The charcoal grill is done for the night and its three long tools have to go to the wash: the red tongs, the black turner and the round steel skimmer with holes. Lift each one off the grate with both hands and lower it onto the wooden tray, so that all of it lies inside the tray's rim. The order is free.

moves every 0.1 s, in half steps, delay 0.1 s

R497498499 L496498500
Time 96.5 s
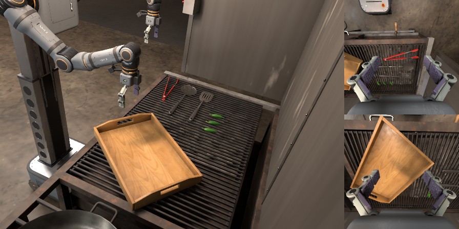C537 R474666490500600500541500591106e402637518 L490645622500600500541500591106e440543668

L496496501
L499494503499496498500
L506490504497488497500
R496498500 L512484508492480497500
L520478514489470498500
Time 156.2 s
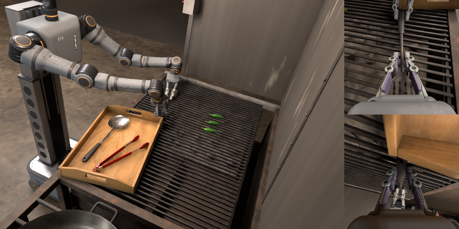C537 R515711536523589539403517518025e420658523 L523712576485561422402499519009e451683635

hold
R494496500500500500496
hold
hold
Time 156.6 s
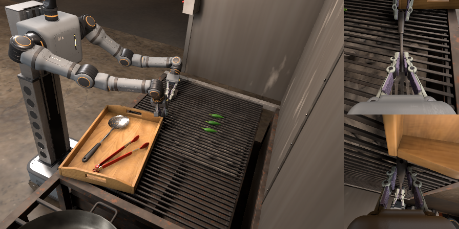C537 R515711536523589539403517518025e420658523 L523712576485561422402499519008e451683635

hold
hold
hold
hold
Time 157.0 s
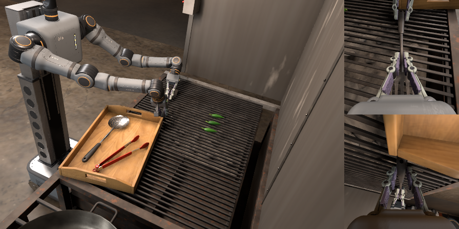C537 R515711536523589539403517518025e420658523 L523712577485561422402499519008e451683635

hold
hold
R492496501
hold
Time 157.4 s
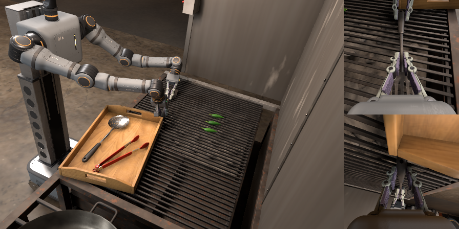C537 R515711536523589539403517518025e420658523 L523712576485561422402499519008e451683635

hold
hold
hold
R494472500 L497472499
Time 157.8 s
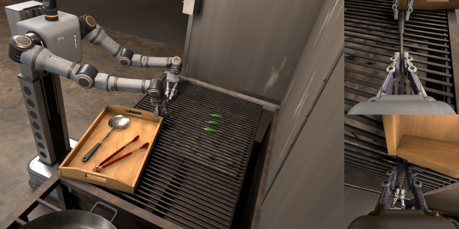C537 R515711536523589539403517518025e420659523 L523712577485561422402499519008e451683635

R494448502 L498448501
R494424502 L498424501
R490416497 L494418496
R480422482502502499500 L488422481502502499500
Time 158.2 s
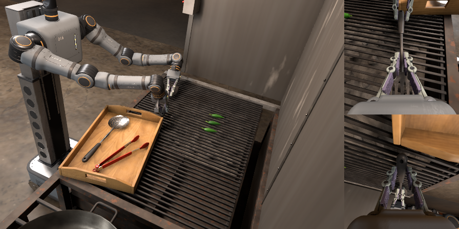C537 R515702536523589539403517518025e420658524 L523703577485561422402500519008e452681636

R467436463502508499500 L481434460502508499500
R449454440504514499500 L471448434504512499500
R435468420504518499500 L463462414504518499500
R427480408506518500500 L457472399504520499500
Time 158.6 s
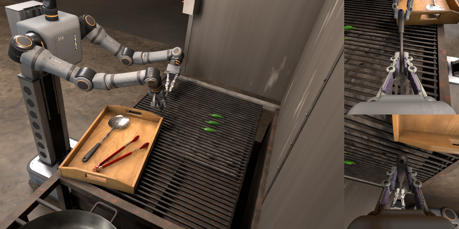C537 R509693529527588539405518524025e417666522 L520694569481562424403500525008e454680630

R422488401504520500500 L453478392502520499500
R421492399504520500500 L450482391502520499500
R419496400503518501500 L447486389500518500500
R420496402502518499500 L445486390500518500500
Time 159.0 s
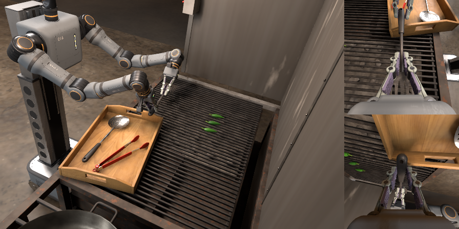C537 R497691513532587538408518536025e410677516 L513692552473564428407500535008e454679617

R419496400500518500500 L445488390500518500500
R419496400500516500500 L444488391498516501500
R419496400501516502500 L441490390498516501500
R417496401501514502500 L439492390496514501500
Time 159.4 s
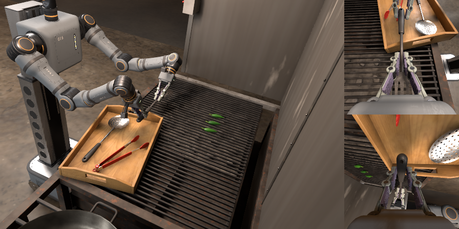C537 R485690497536587535412518544025e401684506 L504691534466565432410500545008e452677604

R418496403499514503500 L440490392496514501500
R418496403498514501500 L438492393496514501500
R419496405496514501500 L436494394496512501500
R418496403497512503500 L434496394496512501500
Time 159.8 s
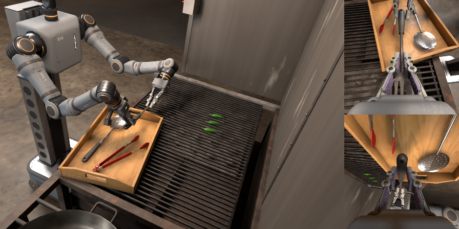C537 R472690482538587532416518551025e390687492 L495690517460564434415500552008e448674592

R419498405497512503500 L433498397497510503500
R419500405495510504500 L433504397497510503500
R422506408495510504500 L435508401495508504500
R428514418495508504500 L439520412494506502500
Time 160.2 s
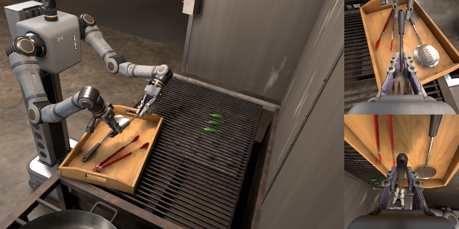C537 R460690466539588529419517556025e376685479 L484691500455563436418499557008e444669583

R437528430495506504500 L446532426494506502500
R453546449 L460550447
R469562469496504501500 L475564467
R484568485 L486568486498500501500
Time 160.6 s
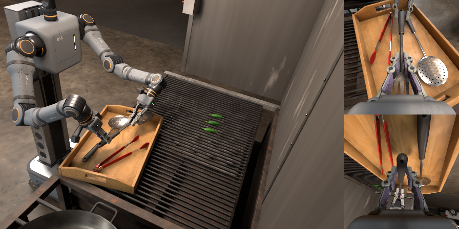C537 R452697456538588527421517558025e365684473 L477698489453561437420500560008e442666578

R492566497 L495566498
R496556501 L497556503
R497544503498500501513 L500544504500498500520
R497528503 L498526505
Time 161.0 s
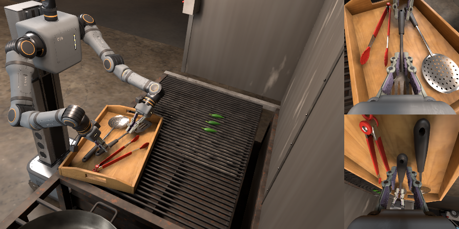C537 R451706456538589526421517559025e362687475 L477708488452561437420500560010e442666578

L498512505
hold
hold
hold
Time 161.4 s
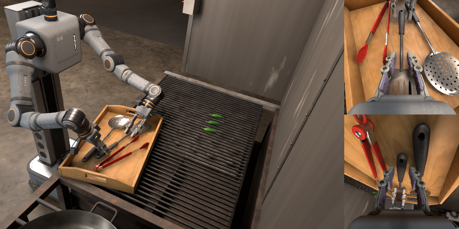C537 R451708456538589526421517558038e361687476 L477710488453561436420500559028e443666578

hold
hold
hold
hold
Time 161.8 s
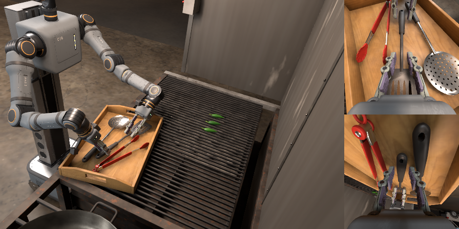C537 R451708456538589526421517558038e361687476 L477710488453561436420500559028e443666578

R503498503 L497496508
R504498505
hold
L497498508
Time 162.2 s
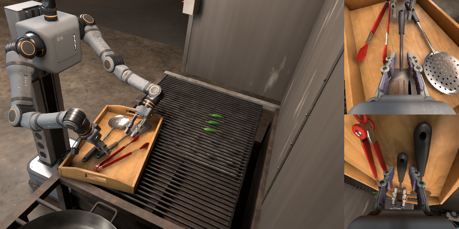C537 R451708456538589526421517558038e362687476 L477710488453561436419500559028e442666579

hold
R499496503
hold
hold
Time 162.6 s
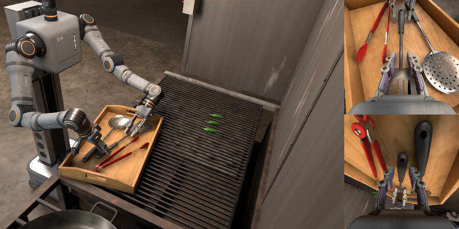C537 R451708456538589526421517558038e362687476 L477710489453561436419500559028e442667579

R499474503 L497472503
R498452501 L498448505
R493434498494498500500 L502424510
R485430495487498501503 L508416521500498500506
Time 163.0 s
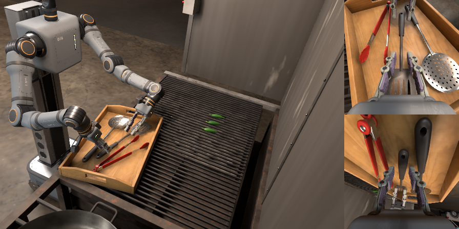C537 R451703456538589525421517558038e363686475 L477704489453561436419500559028e441668579

R472442489477496502500 L522426541500496500500
R464454484469494503505 L537442563500492500514
R458472480463492503500 L552462587500488500500
R453482477457492506500 L561472605500486500510
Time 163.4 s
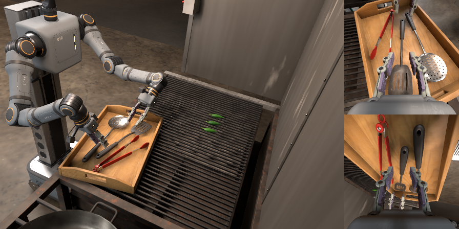C537 R447695453536592513419524553043e361683472 L482694497456562435417500556043e442671582

R448490477456492508500 L567480620502484499500
R446494476455492511503 L565480627502484499511
R441496475456492513500 L560482631502484499500
R440496478456494514500 L555482633502484499505
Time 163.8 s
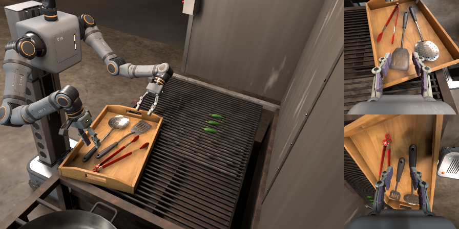C537 R439694449532594491415532543046e353683470 L493691515462562431412500548059e445678592

R438496478458494518500 L551482635502484499500
R438496478458492520500 L545482637502482499500
R439496480462492523500 L541482641502482499500
R438498483466492524500 L534480641502482499500
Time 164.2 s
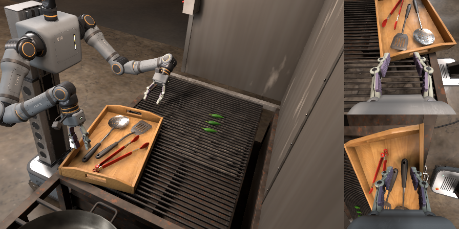C537 R429694445523593471411532532046e346682469 L501688536470563429408501539061e448683607

R443500485470492522500 L527480639502484499500
R448502488476492520500 L521482633502484499500
R460508491480494516500 L513484619502486499500
R470512494485496512500 L509486603503488501500
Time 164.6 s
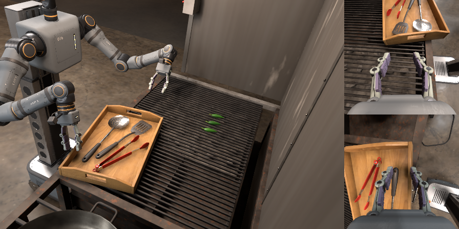C537 R421695443515590458406526523046e340680469 L505685557477564427405501530061e450685624

R480510497 L505488581501490502500
R489506498495498504500 L503490563501492502500
L500494540
hold
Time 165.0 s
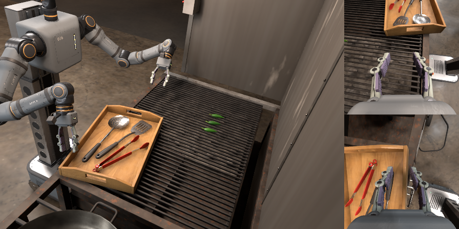C537 R419696442512588455405524521046e339680469 L505684568481565426403500526060e449685635

R496498501
L497498503500500500500
hold
hold
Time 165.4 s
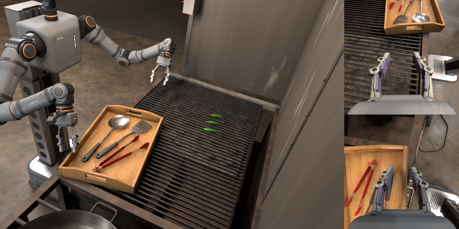C537 R419696442512588455405524521046e339681469 L506684569481565426403500525061e449685636

hold
hold
L500500500
R496500500
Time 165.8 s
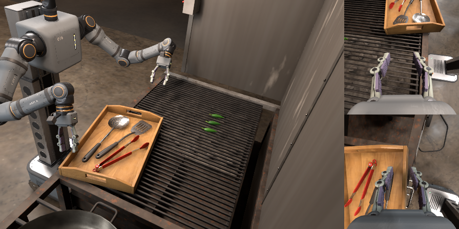C537 R419696442512588455405524521046e339681469 L505684569481565426403500525061e449685636

L499500498
hold
hold
hold
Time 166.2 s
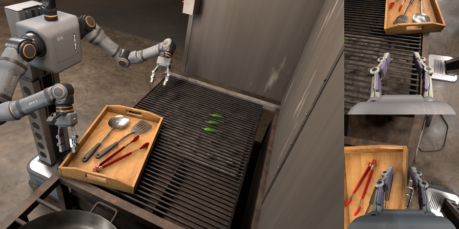C537 R419697442512588455405524521046e338680469 L506684569481565426403500525061e449685636

hold
R498514501501500504500
R496530500503500507500
R496542501502500510500
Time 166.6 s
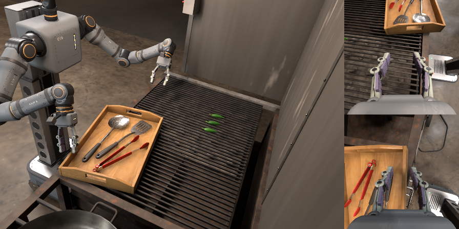C537 R419698442511589455405522521046e339682470 L506684569481565426403500525061e449685636

R496546501502500510500
R496540501501500508500
R496532501501500508500
R496520501
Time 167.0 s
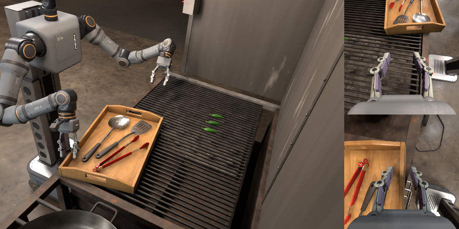C537 R419705442506590456404517521046e342688476 L506684569481565426403500525061e449685636

hold
hold
R498500501500500500460
R498498501500500500460
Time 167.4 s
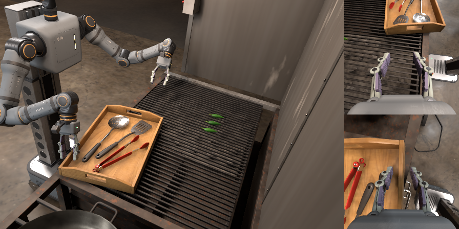C537 R419707442505590456404515521046e343690477 L506684569481565426403500525061e449685636

R498498501500500500460
R498498501500500500460
R496498501500500500465
hold
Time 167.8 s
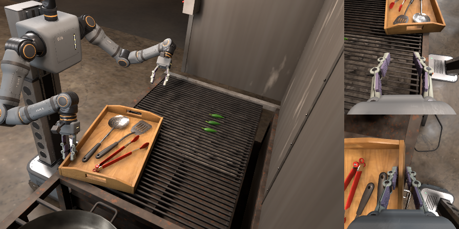C537 R419707442505590457403515521014e343690477 L506684569481565426403500525061e449685636

R496498501
hold
hold
hold
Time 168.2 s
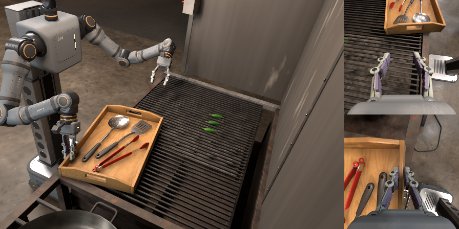C537 R419707442504590457403514521013e344690477 L506684569481565426403500525061e449685636

R512496498499496496500
R528496496499492496500
R551496489498484494500
R570496486500478494500 L501498502
